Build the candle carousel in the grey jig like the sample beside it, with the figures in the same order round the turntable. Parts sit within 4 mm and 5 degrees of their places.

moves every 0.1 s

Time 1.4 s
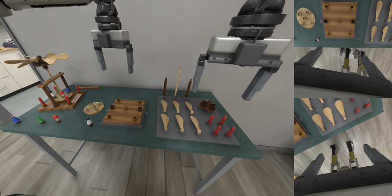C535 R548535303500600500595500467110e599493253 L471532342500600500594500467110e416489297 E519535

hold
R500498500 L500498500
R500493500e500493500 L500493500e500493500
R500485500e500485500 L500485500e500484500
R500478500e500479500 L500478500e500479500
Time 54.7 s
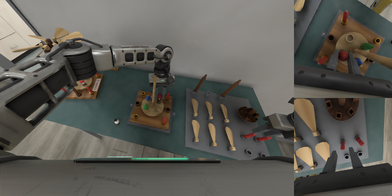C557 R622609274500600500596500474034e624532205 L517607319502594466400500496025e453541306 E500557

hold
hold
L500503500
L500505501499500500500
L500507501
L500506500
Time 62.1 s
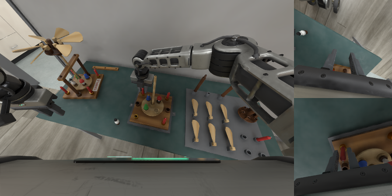C557 R494617338500600500596500474028e555538307 L410589289500600500400500495036e370525230 E500557

hold
hold
R500495501 L503501500500502501500
R500488501 L508503501500504501500
R500479500 L515507502498508502500
R501470499 L524511503497513503500
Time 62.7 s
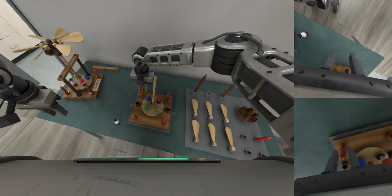C557 R495613338500600500596500474028e556536307 L414591290498600499400498501036e370526235 E500557

R506465496500500500506 L530513504496516504500
R515467491500501499500 L532513504496517504500
R526472485500502500500 L532513505495518504500
R536476480500503500500 L532514505495517504500e516505553
R543482476499503500500 L532514504495517504512
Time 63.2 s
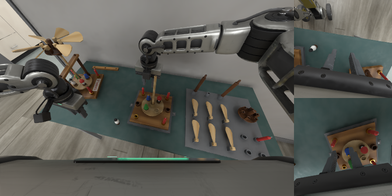C557 R505596332500600501596500471034e570525306 L430598292489599492406492532036e375529261 E500557

R547488475499503500500e548487486 L532513505495517503500
R548493475499503500500 L532513504494517503500
R549497475 L532513504494517503500
R549500475499502499500 L532513504493517502500
R549501476500503499500 L532513505493517502500
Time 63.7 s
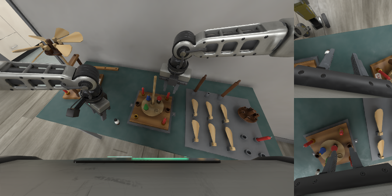C557 R530593319500600500594500467034e596521296 L447605294480597486421493561048e390533285 E500557

R549502476500503500500 L531513505493516502500
R549503476500503500500 L531513504493516502500
R549504476 L528513503494514501500
R549504476499502499500 L521513502495511501500
R548503476499503500500 L512513501497508500500
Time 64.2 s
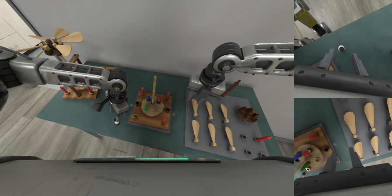C557 R556594306500600501593500463034e618523274 L462612296472594481440499580048e409540298 E500557

R548503476499503500500 L504512499498504500500
R549503476500502499500 L499508499
R549503476500502499500 L499504500
R548503476500503500500
R549504476500503500500
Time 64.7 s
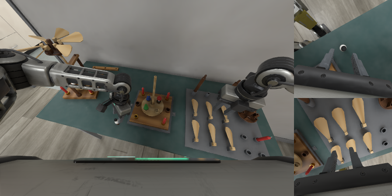C557 R582596293500600501591501458034e630526241 L463616296472594480443500582048e411542298 E500557

R549504476499503500500e499509440
R549504477e495511446
R549505478500502499500
R549506478500503499500
R550507479
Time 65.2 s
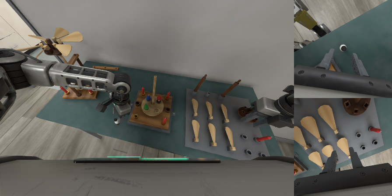C557 R608598281500600500589500454034e627529213 L463616296472594480443500582048e410542298 E500557

R550508481500502500500e490503472
R548509483500503500500e492503480
R545511485e494504486
R538512489500502499500
R528513493
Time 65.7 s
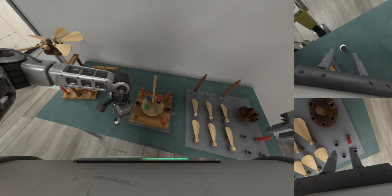C557 R632603272499600500587501450034e623531203 L463615296472594480443500582048e410541298 E500557

R517513496
R508512499
R502509500
R500504500
hold
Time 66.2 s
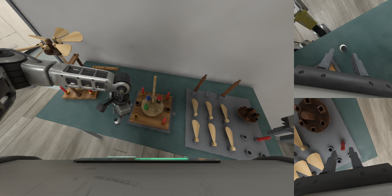C557 R637608271500600500587500450034e624530204 L463615296472594480443500582048e410541298 E500557

hold
L499504499
L497509498
L495515497
R500500500 L494520496
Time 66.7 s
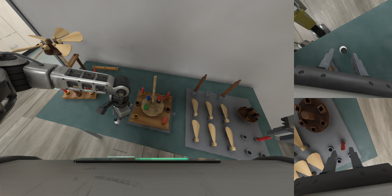C557 R637608271500600500587500450034e624530204 L462620295472594480443500582048e410543298 E500557

L494521496e499507497
L494519496e498506497
L496514497e499505498
L497509498501500500500
L499504499
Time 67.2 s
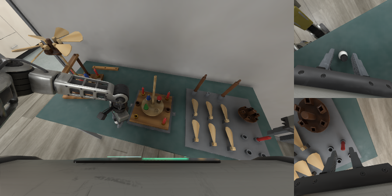C557 R637608271500600500587500450034e624530204 L459628293472594481443500582048e410546296 E500557

hold
hold
L500500500500500500460
L500500500500500500460
L500500500500500500469
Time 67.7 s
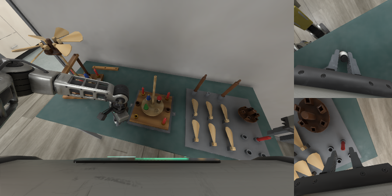C557 R637608271500600500587500450034e624530204 L459628293472594481443499582022e409547296 E500557

hold
L500499500
L500493501500501500500
L500485501500502499500
L500472503500507499500
L501460505500512498500
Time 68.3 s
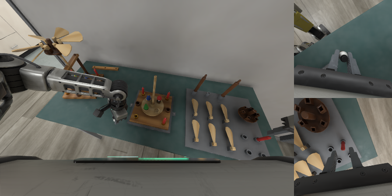C557 R637608271500600500587500450034e624530204 L459619294472594483449500586022e408543296 E500557

L504452506500515498500
L507450505500517499500
L513452503501518499500
L519457501501518499500
L526464499500518499500
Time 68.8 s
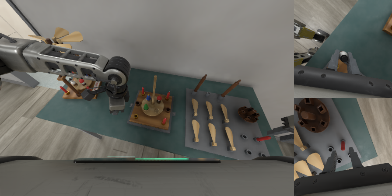C557 R637608271500600500587500450034e624530204 L466595296471595494479500598022e410530300 E500557

L533471496500518500500e534482517
L542482493500518500500
L548492492500517500500
L551502495500517500500
L550510501501517501500
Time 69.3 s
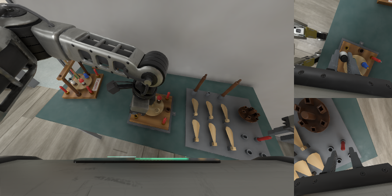C557 R637608271500600500587500450034e624530204 L490588293470595504512500599022e434525308 E500557

L547518509501518501500
L543524515501518501500
L537529521500517501500
L531531525500516501500
L523530523501512501500
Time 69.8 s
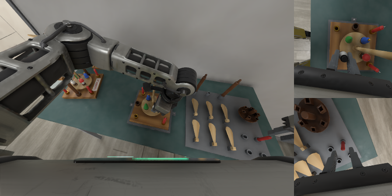C557 R637608271500600500587500450034e624530204 L510602302469594513541501591022e457531307 E500557

L515527518501509501500
L507520511501505500500
L502514505
hold
hold
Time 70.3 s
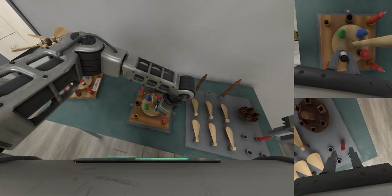C557 R637608271500600500587500450034e624530204 L513610306470594516546500589022e462536306 E500557

hold
L500503501500500499500
L500506501
L499507501500500499500
L500506500
L500506500
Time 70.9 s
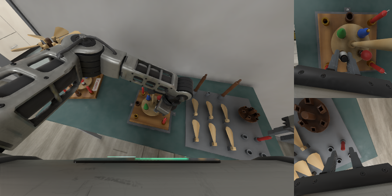C557 R637608271500600500587500450034e624530204 L513612306471594516546499589022e461537306 E500557

L500506500
L500504500
hold
hold
hold
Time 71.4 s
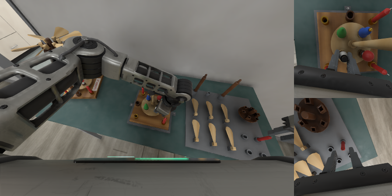C557 R637608271500600500587500450034e624530204 L513614306471594516546499589022e461538305 E500557

R500508500
R500516500
R500523500
R500526500500501500500
R500522500
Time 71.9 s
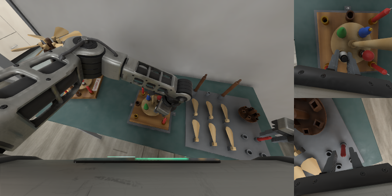C557 R636618271500600500586500449034e625530207 L513614306471594516546499589022e461538305 E500557

R501515499
R500508499
hold
hold
R500499501500500500475 L500500500500500500512
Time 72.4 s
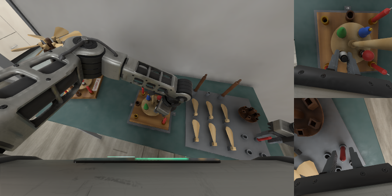C557 R637621271500600500586500449034e626530209 L513614306471594516546499589022e461538305 E500557

hold
hold
hold
R500499500 L500499500
R500492500500500500495 L502494499
R498484500 L504485497
